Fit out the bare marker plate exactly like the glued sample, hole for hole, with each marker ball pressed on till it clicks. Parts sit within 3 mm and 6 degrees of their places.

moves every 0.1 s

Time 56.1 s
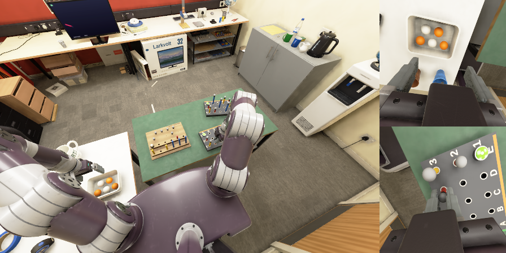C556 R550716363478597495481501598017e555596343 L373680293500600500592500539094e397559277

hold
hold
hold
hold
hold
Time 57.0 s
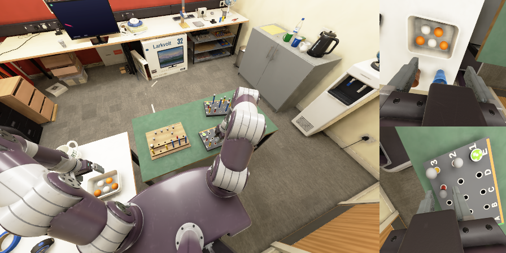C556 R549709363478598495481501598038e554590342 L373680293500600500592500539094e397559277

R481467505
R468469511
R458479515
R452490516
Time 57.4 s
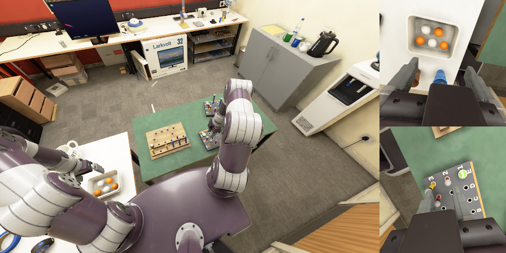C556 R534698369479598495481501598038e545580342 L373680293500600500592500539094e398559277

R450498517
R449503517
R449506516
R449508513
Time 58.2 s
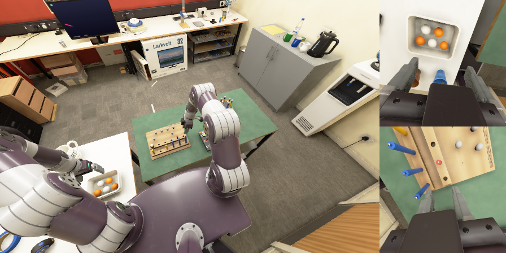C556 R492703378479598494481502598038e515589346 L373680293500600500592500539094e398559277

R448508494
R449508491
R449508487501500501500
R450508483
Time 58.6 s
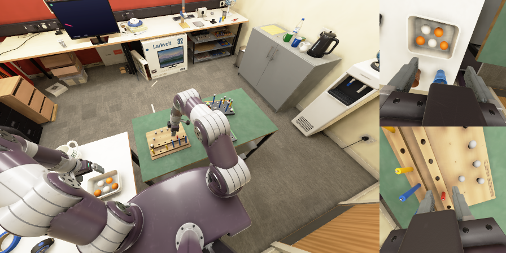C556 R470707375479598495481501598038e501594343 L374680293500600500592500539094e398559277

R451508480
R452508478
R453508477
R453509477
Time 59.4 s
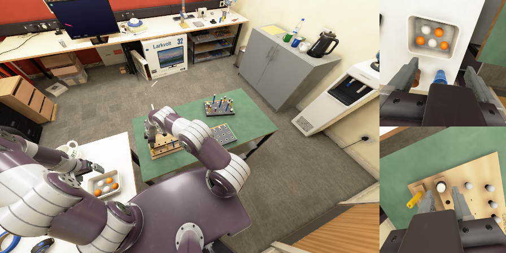C556 R431715357479598495481501598038e478606331 L374680293500600500592500539094e398559277

R490505494
hold
hold
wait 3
R502499499
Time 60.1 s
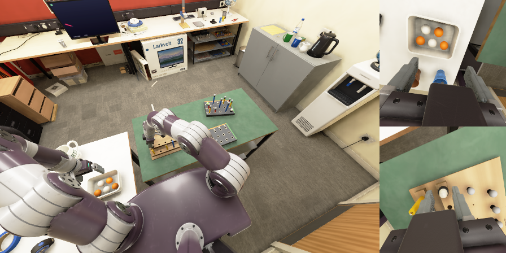C556 R429716356479598495481501598038e477608330 L374680293500600500592500539094e398559277

hold
R502499499
hold
hold
R502512500
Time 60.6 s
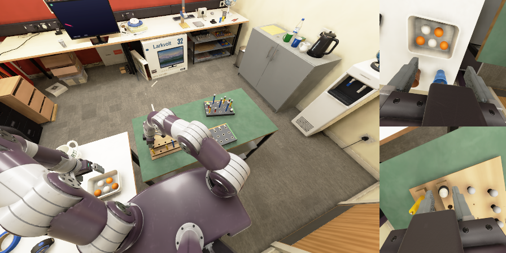C556 R430716356479598495481501598038e477608330 L374680293500600500592500539094e398559277

R503523499
R503521499
R502512499
R502505499
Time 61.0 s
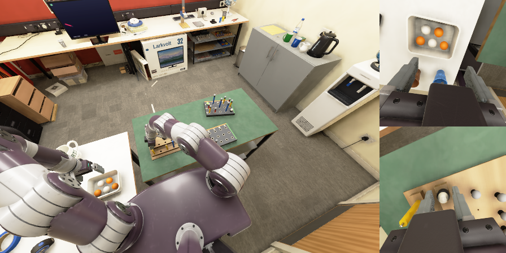C556 R430725356479598495481501598038e477616330 L374680293500600500592500539094e398559277

R501501499
hold
R501499500
R501499500500500501462
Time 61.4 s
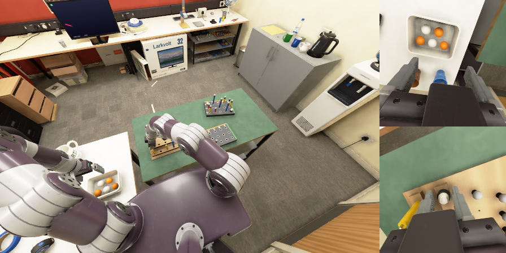C556 R430725356479598495481501598036e477617330 L374680293500600500592500539094e398559277

hold
hold
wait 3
R501492500
R501484500
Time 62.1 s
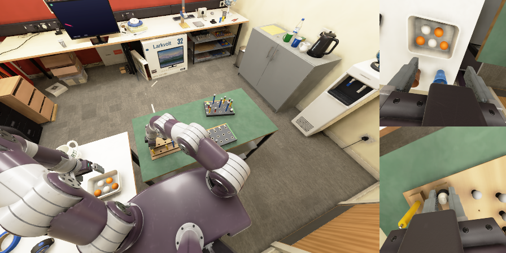C556 R430724356478597495481501598025e477615330 L374680293500600500592500539094e398559277

R502475500
R505468501
R515463506500500499500
R528463511e513461510 Le501501501
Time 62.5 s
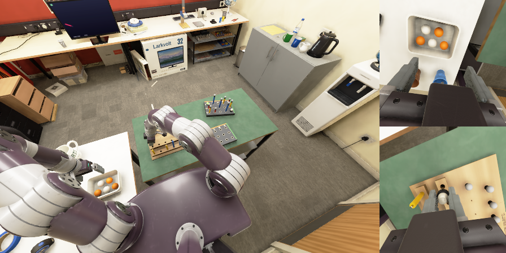C556 R432713357478597495481500598025e479602330 L374680293500600500592500539094e398559277

R539472516
R546483520
R549493522
R550499522
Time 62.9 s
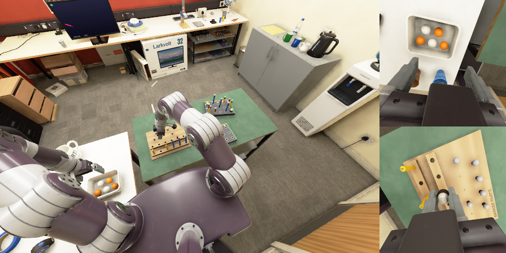C556 R451703366478597495481500598025e489592337 L374680293500600500592500539094e398559277

R550502521
R551504521
R551505521
R551505521
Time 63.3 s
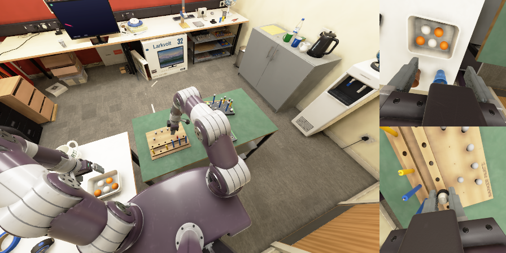C556 R469704375478597495481501598025e503592344 L374680293500600500592500539094e398559276

R552505519499500499500
R553505517
R553505514
R554505511
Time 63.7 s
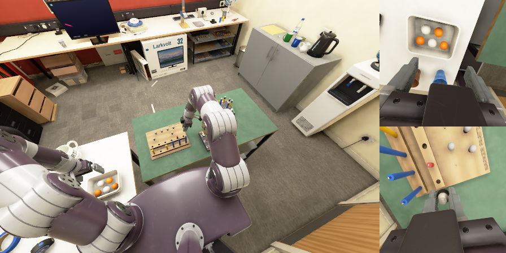C556 R494707384478597494481501598025e517594349 L373680293500600500592500539094e398559276

R554505507
R554505504
R555505501
R555505498
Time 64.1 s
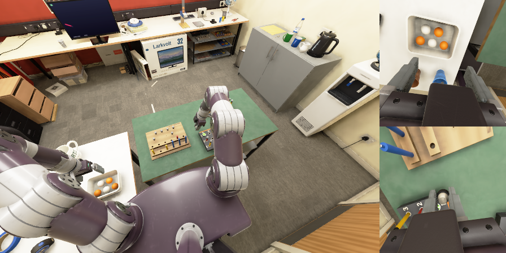C556 R514709387478597494481501598025e532596352 L373680293500600500592500539094e398559276

R555506495
R554505492
R554505490
R554504489
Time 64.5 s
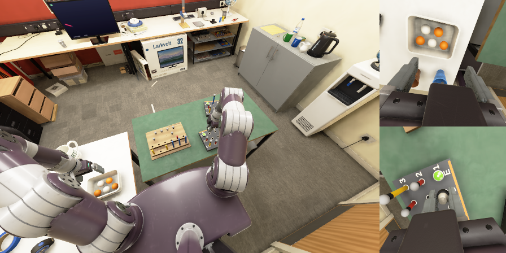C556 R540712385478597495481501598025e547598350 L373680293500600500592500539094e398559276

R553505489499500499500
R553505489
R553505489
R552506488
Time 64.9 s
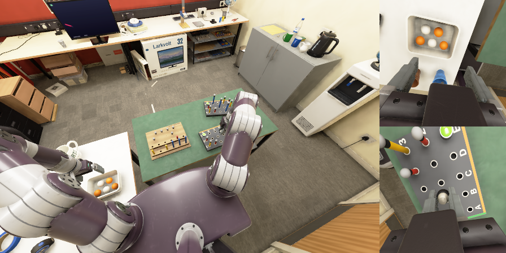C556 R563714381478597494481502598025e562601347 L373680293500600500592500539094e398559276

R550506489500500498500
R545507490
R534508492
R522508494
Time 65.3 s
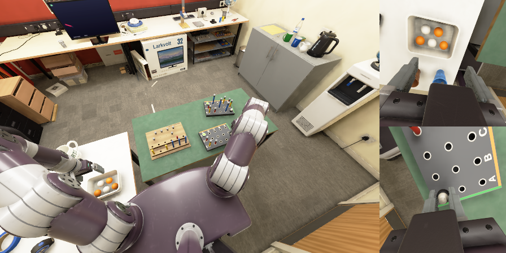C556 R581717377479597494481502598025e572607344 L373680293500600500592500539094e397559277

R511504496
hold
hold
R500499499
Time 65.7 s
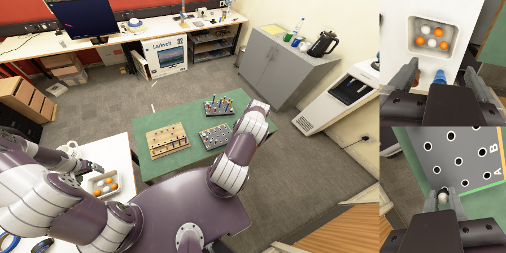C556 R584718377479598494481502598025e574609343 L373680293500600500592500539094e397559277

hold
R500501500500500501500
R499503501500500502500
R499506500
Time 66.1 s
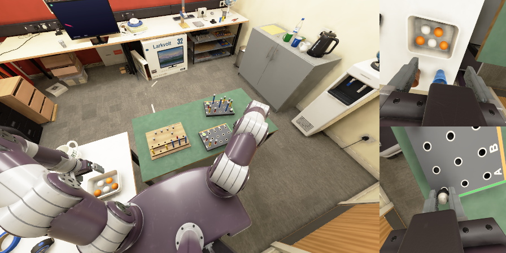C556 R584719377478597494481502598025e574610343 L373680293500600500592500539094e397559277

R499509499
R500510499
R500509499
R500508499
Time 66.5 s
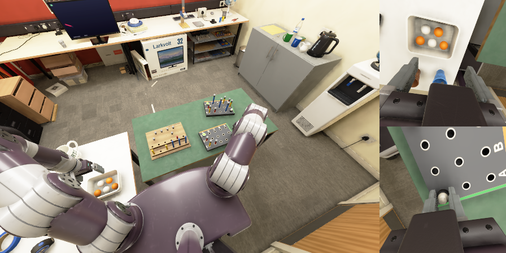C556 R584724377477597494481502598025e574615343 L373680293500600500592500539094e397559277

R500506499
R500503499
hold
hold
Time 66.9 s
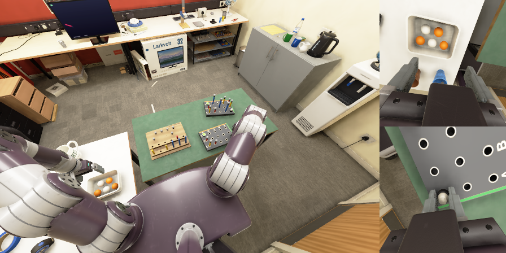C556 R584726377477597494481502598025e574617343 L373680293500600500592500539094e398559277

hold
R500500499500500500515
R500500499500500500514
hold
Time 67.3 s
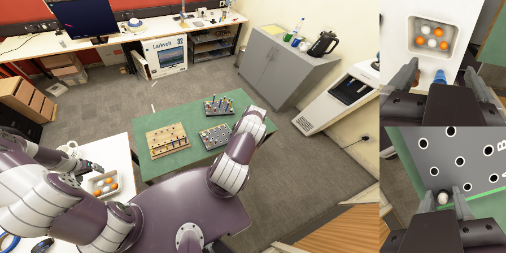C556 R584726377477597494481502598039e574617343 L373680293500600500592500539094e397559277

hold
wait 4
R498499499
hold
hold
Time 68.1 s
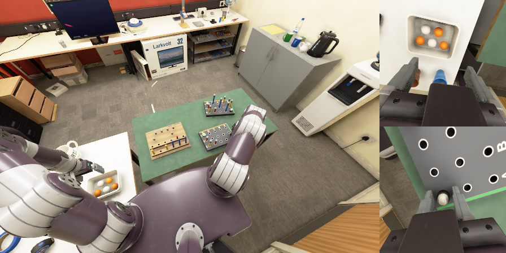C556 R584726377477597494481502598039e574617343 L373680293500600500592500539094e397559277

hold
R500492499500500500494
R499485500
R493479502
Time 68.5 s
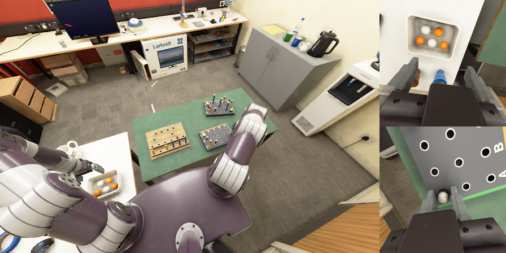C556 R584723377478597494481502598033e574614343 L373680293500600500592500539094e397559276

R484477504
R469482508
R456489512
R450494514
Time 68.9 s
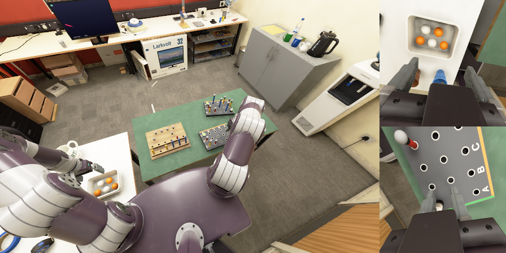C556 R571716381478597494481502598033e566605347 L373680293500600500592500539094e397559277

R449497515
R449500513
R450500513
R449501512501500501500
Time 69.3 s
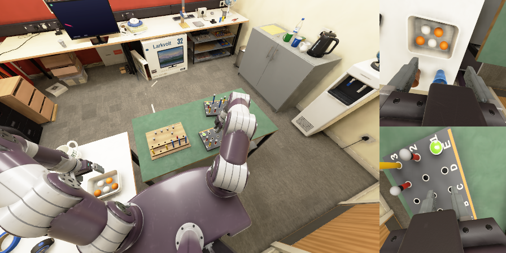C556 R549716387478597493481503598033e552604351 L373680293500600500592500539094e398559276

R448501511
R448501509501500500500
R448501507
R447501504
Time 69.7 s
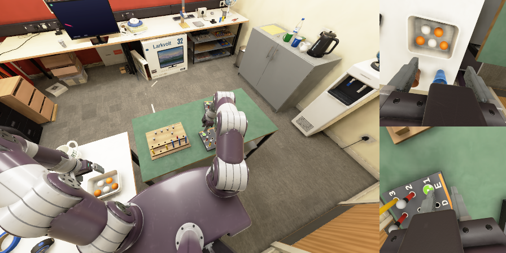C556 R526716391479598494481502598033e537605353 L373680293500600500592500539094e398559276

R447502502501500501500
R448502500
R448501498
R447501496
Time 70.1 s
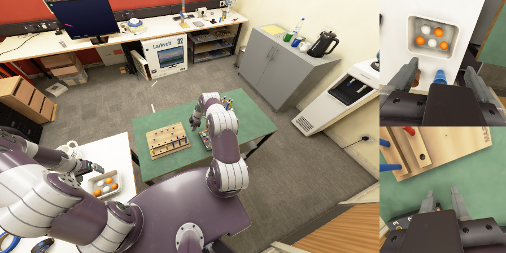C556 R503717391479598494481502598033e523606353 L373680293500600500592500539094e398559276

R447502495
R448502495
R449503494501500500500
R452503494
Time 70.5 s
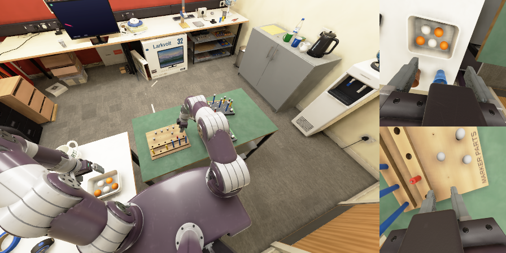C556 R480719389479598495481501598033e508609350 L373680293500600500592500539094e398559276

R456504493
R466505495
R478506497
R490504499
